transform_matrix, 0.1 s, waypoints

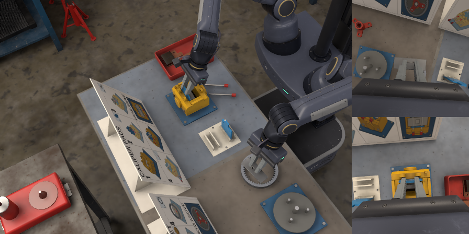R 559 -68 114, 39 0 -92, 1 -100 0, 19. L 528 335 166, 35 7 -93, 18 -98 0, 17. Base. Camera 915 702 1367, -18 -47 -86, -88 47 -7
right matrix: 0.920 0.007 0.393 0.559 0.007 -1.000 0.002 -0.068 0.393 0.001 -0.920 0.114; gripper: 0.019
left matrix: 0.918 0.177 0.354 0.528 0.164 -0.984 0.067 0.335 0.361 -0.004 -0.933 0.166; gripper: 0.017
base: 0.000 0.000 0.000

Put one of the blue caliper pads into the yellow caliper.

right matrix: 0.923 0.006 0.384 0.560 0.007 -1.000 0.001 -0.068 0.384 0.002 -0.923 0.115; gripper: 0.034
left matrix: 0.918 0.177 0.354 0.528 0.164 -0.984 0.067 0.335 0.361 -0.003 -0.933 0.166; gripper: 0.000
